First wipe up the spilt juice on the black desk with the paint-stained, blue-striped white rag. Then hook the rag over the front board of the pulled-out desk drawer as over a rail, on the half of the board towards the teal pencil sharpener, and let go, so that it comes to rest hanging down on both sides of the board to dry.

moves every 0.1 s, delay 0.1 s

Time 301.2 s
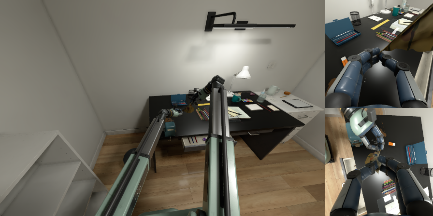C536 R558617433458585532505467594000t500493646i512506648m488505647e578573391 L541653446566541562569500427000t500505647i512495648m488495648e492626384

L502500499
hold
hold
hold
R500498499
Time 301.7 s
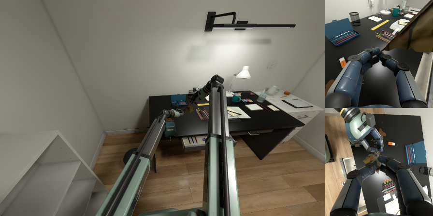C536 R558617433459585532505467594000t500493646i512506648m488505647e576572390 L542654446566541563569500428000t500505647i512495648m488495648e494627383

hold
hold
L500499500
hold
hold
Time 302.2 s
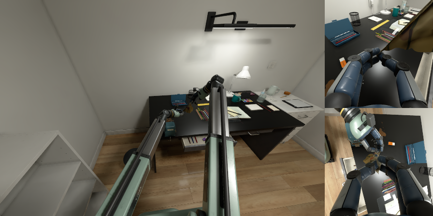C536 R558617433459585532505467594000t500493646i512506648m488505647e576572390 L542654446566541563569500428000t500505647i512495648m488495648e494627383

hold
hold
hold
hold
hold
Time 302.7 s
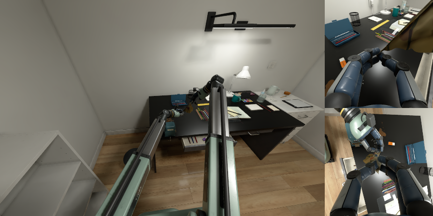C536 R558617433459585532505467594000t500493646i512506648m488505647e576572390 L542654446566541563569500428000t500505647i512495648m488495648e494627383

hold
hold
hold
hold
hold
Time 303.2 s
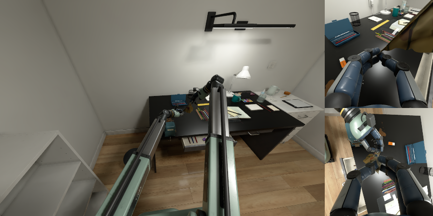C536 R558617433459585532505467594000t500493646i512506648m488505647e576572390 L542654446566541563569500428000t500505647i512495648m488495648e494627383

Lt500493496i500506497m500506497
Lt500505498i500495498m500495498
Lt500516499i500485499m500485499
Lt500519499i500482499m500482499
Lt500516500i500485500m500485500
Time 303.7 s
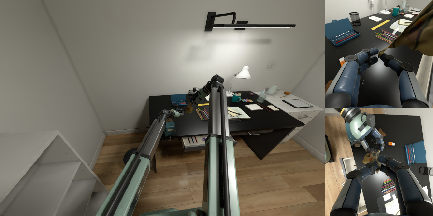C536 R558617433459585532505467594000t500493646i512506648m488505647e576572390 L542654446566541563569500428009t500513645i512488646m488488646e494627383

Lt500507500i500492500m500492500
Lm500497500
hold
L495493495
L488485489
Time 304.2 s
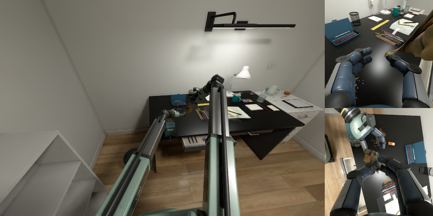C536 R558617433459585532505467594000t500493646i512506648m488505647e576572390 L542654446566541563569500428031t500524646i512477646m488477646e495627383

L479474481
L473468475
R499500501499502500500 L466467471500501499500
R499503503499506501500 L459470468
R498506506499512502500 L452477467502502497500
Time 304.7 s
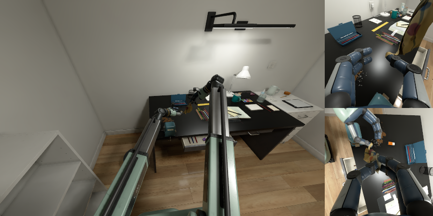C536 R558617433459585532506468594000t500493646i512506648m488505647e576572390 L532643437566540563569500427031t500524646i512477646m488477646e487619375

R497509509499516503500 L447485466503503497500
R496511511498520503500 L443491465503504496500
R496513512498522504500 L441493464503504496500
R496513512498523504500 L441494464503504496500
R496513512499523504500 L441494464503504496500
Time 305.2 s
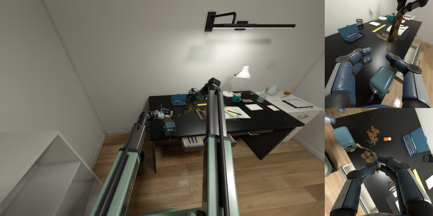C536 R557622438464585540532471590000t500493646i512506648m488505647e573576390 L509637422571535562566500425031t500524646i512477646m488477646e466616361

R497513513498522504500 L441495465503504496500
R497513513498522504500 L440495465503504495500
R497513513498523504500 L440495465503505495500
R496513512499523504500 L440495465503504496500
R496513512499523504500 L441495465504504496500
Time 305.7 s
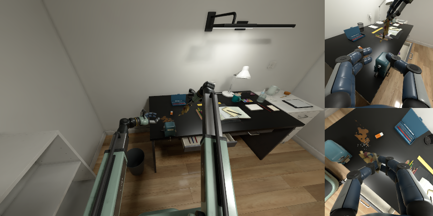C536 R556628443474584547562477575000t500493646i512506648m488505647e567582391 L483635406576527559561499421031t500524646i512477646m488477646e442618347

R496513513498523504500 L441495465504504496500
R496512513498523504500 L443495467503504496500
R497512513498523504500 L446495469503504496500
R497513513498522504500 L456496474502504497500
R496513513498522504500 L467497480
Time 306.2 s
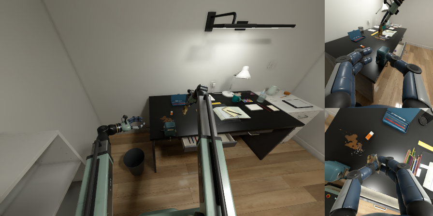C536 R555634449486584552585483550000t500493646i512506648m488505647e560587393 L459633392581519556557500418031t500524646i512477646m488477646e421620335

R497513513498523504500 L480498489501502499500
R496513513498523504500 L490499495
R497512513498522504500
R497511512498520503500
R497509509499516503500
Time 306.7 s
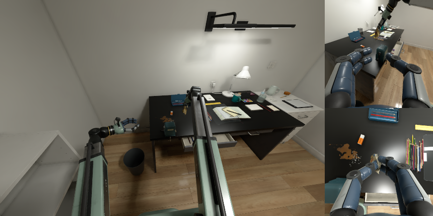C536 R554640455498586552598490520000t500493646i512506648m488505647e553591398 L452632387582517554555500417031t500524646i512477646m488477646e413620332

R498506507499512502500
R499503504500507501500
hold
R500500500
hold
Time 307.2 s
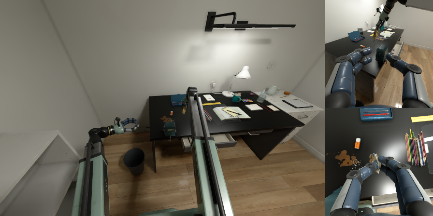C536 R553642457503586551600493506000t500493646i512506648m488505647e549593402 L452632387582517554555500416031t500524646i512477646m488477646e413620332

hold
hold
hold
hold
hold
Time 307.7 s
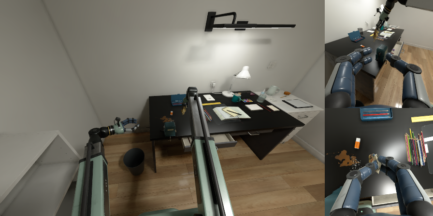C536 R553642457503586551600493506000t500493646i512506648m488505647e549593402 L452632387582517554555500416031t500524646i512477646m488477646e413620332

hold
hold
hold
hold
hold
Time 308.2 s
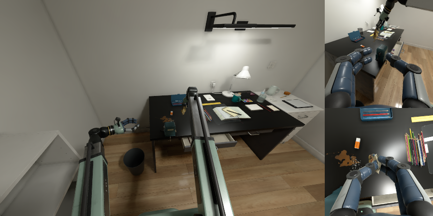C536 R553642457503586551600493506000t500493646i512506648m488505647e549593402 L452632387582517554555500416031t500524646i512477646m488477646e413620332

hold
hold
hold
hold
hold
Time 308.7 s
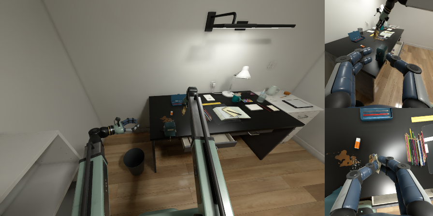C536 R553642457503586551600493506000t500493646i512506648m488505647e549593402 L452632387582517554555500416031t500524646i512477646m488477646e413620332

hold
hold
hold
hold
hold
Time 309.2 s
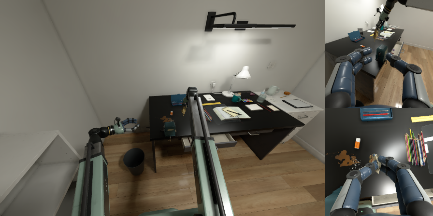C536 R553642457503586551600493506000t500493646i512506648m488505647e549593402 L452632387582517554555500416031t500524646i512477646m488477646e413620332

hold
hold
hold
hold
hold
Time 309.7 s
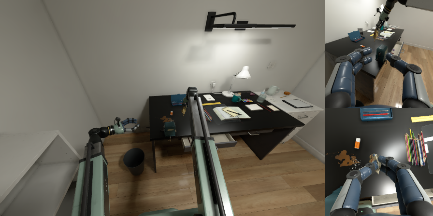C536 R553642457503586551600493506000t500493646i512506648m488505647e549593402 L452632387582517554555500416031t500524646i512477646m488477646e413620332

hold
hold
hold
hold
hold
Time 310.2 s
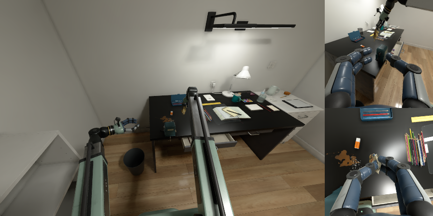C536 R553642457503586551600493506000t500493646i512506648m488505647e549593402 L452632387582517554555500416031t500524646i512477646m488477646e413620332

hold
hold
hold
hold
hold
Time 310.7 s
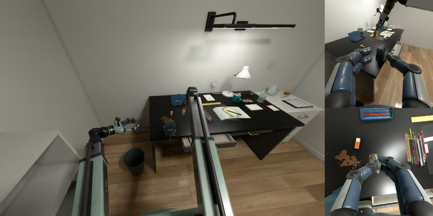C536 R553642457503586551600493506000t500493646i512506648m488505647e549593402 L452632387582517554555500416031t500524646i512477646m488477646e413620332

hold
hold
hold
hold
hold
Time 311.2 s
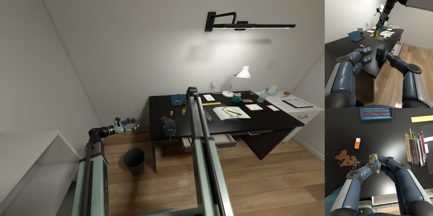C536 R553642457503586551600493506000t500493646i512506648m488505647e549593402 L452632387582517554555500416031t500524646i512477646m488477646e413620332

hold
hold
hold
hold
hold
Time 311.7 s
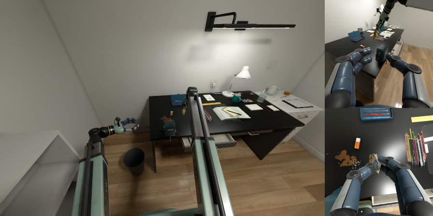C536 R553642457503586551600493506000t500493646i512506648m488505647e549593402 L452632387582517554555500416031t500524646i512477646m488477646e413620332

hold
hold
hold
hold
hold
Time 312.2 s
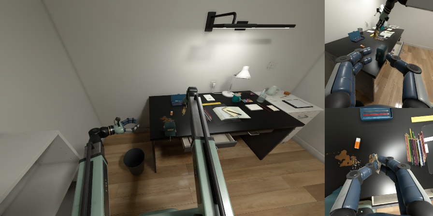C536 R553642457503586551600493506000t500493646i512506648m488505647e549593402 L452632387582517554555500416031t500524646i512477646m488477646e413620332

hold
hold
hold
hold
hold
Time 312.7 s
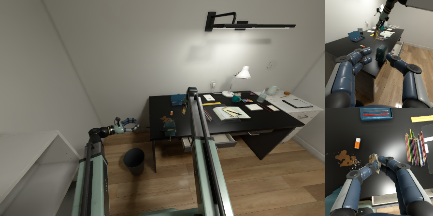C536 R553642457503586551600493506000t500493646i512506648m488505647e549593402 L452632387582517554555500416031t500524646i512477646m488477646e413620332

hold
hold
hold
hold
R496510500499501501500
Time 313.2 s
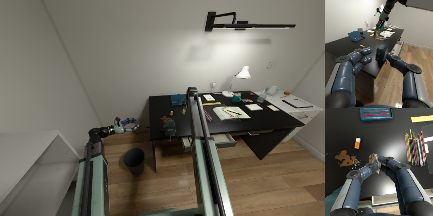C536 R553642457503586551600493506000t500493646i512506648m488505647e549593402 L452632387582517554555500416031t500524646i512477646m488477646e413620332

R491523500498503501500
R483536501497504502500
R476541501498505502500
R469540501499505503500
R463535502500505503500
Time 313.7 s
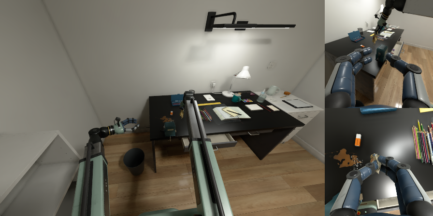C536 R547654458504587548600495501000t500493646i512506648m488505647e545601403 L452632387582517554555500416031t500524646i512477646m488477646e413620332

R461530502501505503500
R461528502502504503500
R465528502502503503500
R469528502502501503500
R472528502502501504500
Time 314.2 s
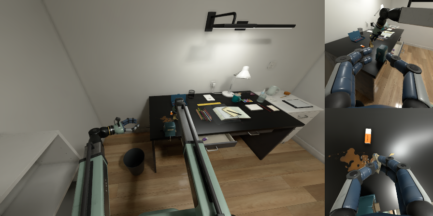C536 R531668459503587550600499495000t500493646i512506648m488505647e532614403 L452632387582517554555500416031t500524646i512477646m488477646e413620332

R473528501502500504500
R474529501502500504500
R474529502502500504500
R474527501
R476523501501501503500
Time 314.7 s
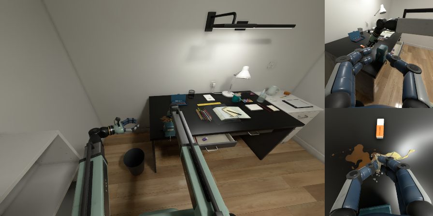C536 R520681460498585552600505495000t500493646i512506648m488505647e524625403 L452632387582517554555500416031t500524646i512477646m488477646e413620332

R479517500501500503500
R484510500501500504500
R488505499500499504500
R489502499500499503500
R489501499500499503500
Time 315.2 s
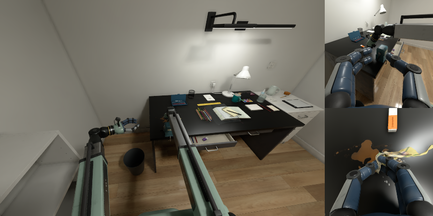C536 R512687460494585553599510495000t500493646i512506648m488505647e519632403 L452632387582517554555500416031t500524646i512477646m488477646e413620332

R489500499500499503500
R489499499500499503500
R489499499499499503500
R489499499499499503500
R489499499499499503500
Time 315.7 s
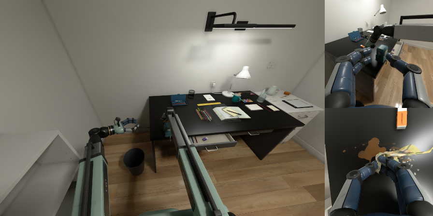C536 R507687459490585552599514496000t500493646i512506648m488505647e517633403 L452632387582517554555500416031t500524646i512477646m488477646e413620332

R489499498500499503500
R489499498
R489499498501500501500
R489499499
R489499499502500499500
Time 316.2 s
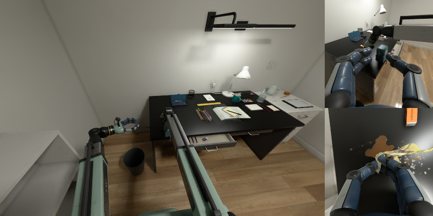C536 R502687459487584552598517497000t500493646i512506648m488505647e514633403 L452632387582517554555500416031t500524646i512477646m488477646e413620332

R489499499
R488499498502501498500
R488499498502501499500
R488499498502501499500
R489499499502501499500
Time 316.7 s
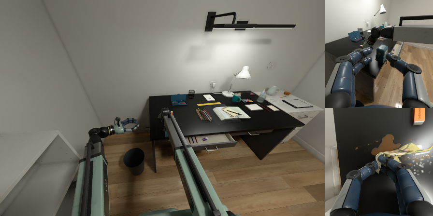C536 R497687458489583554599515496000t500493646i512506648m488505647e509633401 L452632387582517554555500416031t500524646i512477646m488477646e413620332

R488499499502500498500
R489499499502500498500
R489499498502500499500
R489499498502501499500
R488499498502501499500
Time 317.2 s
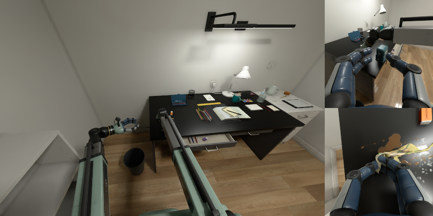C536 R492687458491582557599513496000t500493646i512506648m488505647e504634399 L452632387582517554555500416031t500524646i512477646m488477646e413620332

R488499499502500499500
R488499499
R488499499501499500500
R487499498501499501500
R488499498
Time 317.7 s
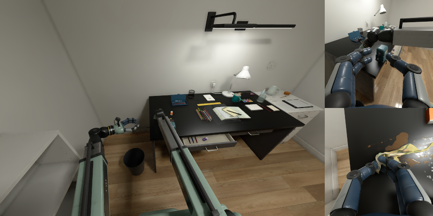C536 R487687457492581559599513497000t500493646i512506648m488505647e499635398 L452632387582517554555500416031t500524646i512477646m488477646e413620332

R488499498501499501500
R488499498502499501500
R488499498
R487500498501499501500
R487499499501499501500
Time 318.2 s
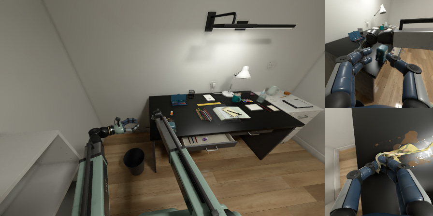C536 R481687456490579560599514498000t500493646i512506648m488505647e495635396 L452632387582517554555500416031t500524646i512477646m488477646e413620332

R487499499501499501500
R488498498501499501500
R488498498501499501500
R488496498501499501500
R488494498501498501500
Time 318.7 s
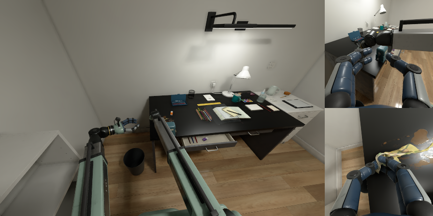C536 R476687456488578561599515500000t500493646i512506648m488505647e492636395 L452632387582517554555500416031t500524646i512477646m488477646e413620332

R486488497501497500500
R485483496500496499500
R485478496500496499500
R487475496499496499500
R490471496499496500500
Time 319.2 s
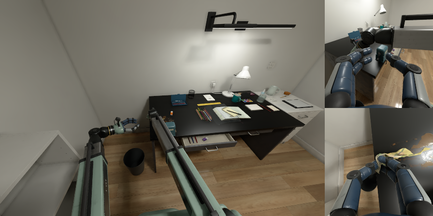C536 R470681455485578561599515505000t500493646i512506648m488505647e488632394 L452632387582517554555500416031t500524646i512477646m488477646e413620332

R492467495498496500500
R497458495496497500500
R500451494495497500500
R503446493494496500500
R504446493495496501500
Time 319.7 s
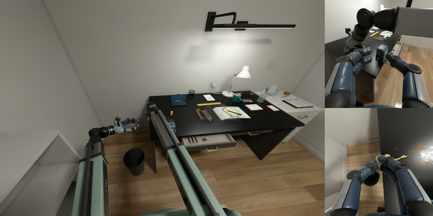C536 R467664452483581556598515509000t500493646i512506648m488505647e487617394 L452632387582517554555500416031t500524646i512477646m488477646e413620332

R504454494495497501500
R504464496496498500500
R502478498
R501490499499499500500
hold
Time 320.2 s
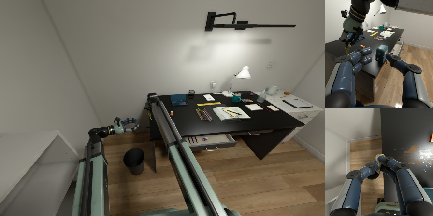C536 R468649450480584551598516512000t500493646i512506648m488505647e489600396 L452632388582517554555500416031t500524646i512477646m488477646e413620332

hold
hold
hold
hold
hold
